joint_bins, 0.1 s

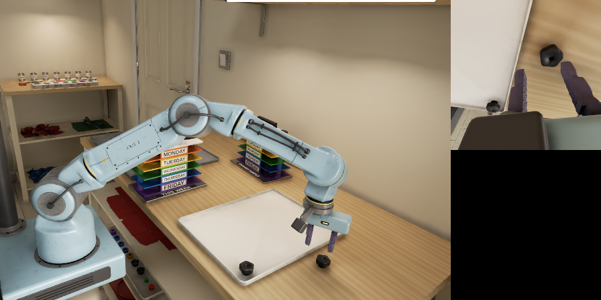R joints 34 51 -24 62 -5 84 -108, 518 -457 59, -1 1 -100, 46 -89 -1, 42. Torso joints 468. Base. Camera -85 -870 546, 57 74 -36, 80 -59 6

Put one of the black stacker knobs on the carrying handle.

129 129 128 126 128 129 127 149 128 128 128 128
